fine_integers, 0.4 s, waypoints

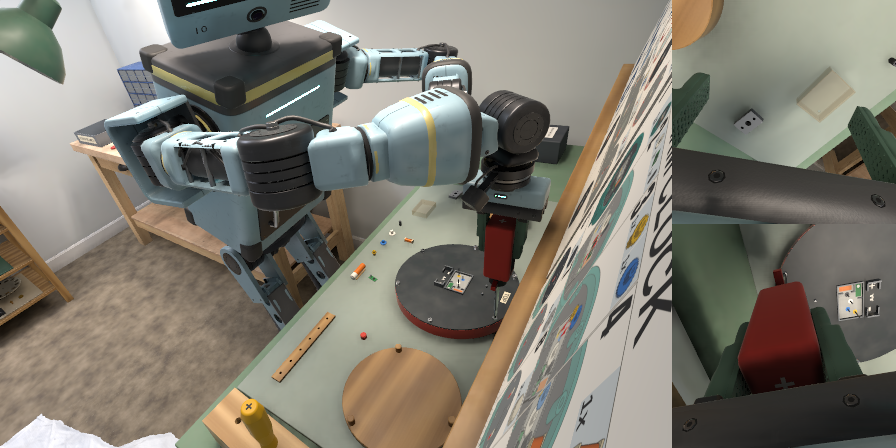R 583 -66 215, 0 -3 -100, -100 -4 0, 42. L 357 248 129, 1 -1 -100, -88 -47 0, 110. Base. Camera 722 -583 651, -56 60 -57, 80 58 -18
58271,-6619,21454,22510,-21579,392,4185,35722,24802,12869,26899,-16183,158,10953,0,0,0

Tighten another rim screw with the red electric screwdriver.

58236,-5991,22410,22895,-21187,348,3157,35785,24787,12855,26897,-16183,149,10953,0,-3,0
